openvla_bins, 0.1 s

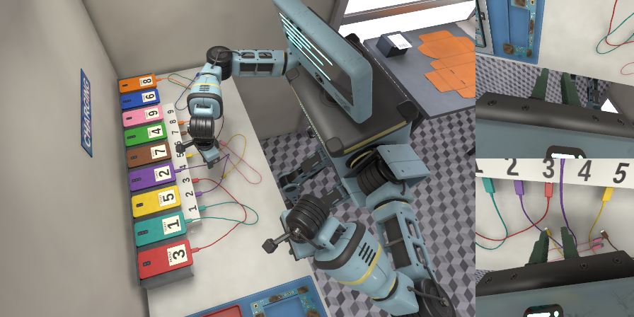R -111 15 1046, 0 54 84, -55 -70 45, 23. L 144 233 756, 0 54 84, -27 -81 52, 23. Base. Camera 1857, 0 -53 -85

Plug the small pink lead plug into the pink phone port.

143 128 135 129 122 119 54 128 128 128 128 128 128 54 128 128 128
